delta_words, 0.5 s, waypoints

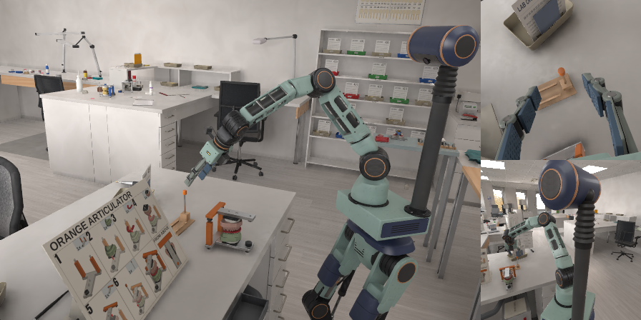R -138 505 1285, -49 82 30, 53 0 85, 70. Base. Camera 701, 2 32 95, 100 -5 0

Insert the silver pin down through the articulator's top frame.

R left 19 down 26 away 15 tipnear 1 tipright 1 close 36 B500500500
